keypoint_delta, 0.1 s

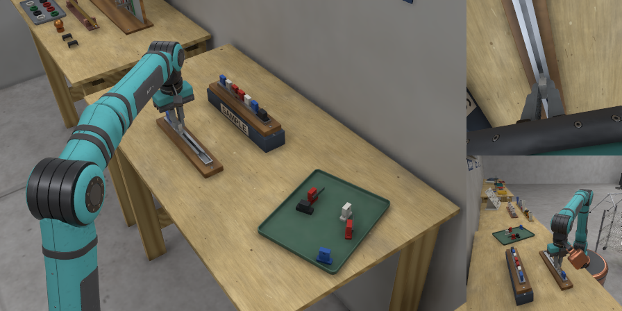R -238 891 1219, 0 100 0, -85 0 -52, 11. Base. Camera 1827, -5 64 76, 100 8 0

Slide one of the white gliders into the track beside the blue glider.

R486501523491500494510500505 B500500500
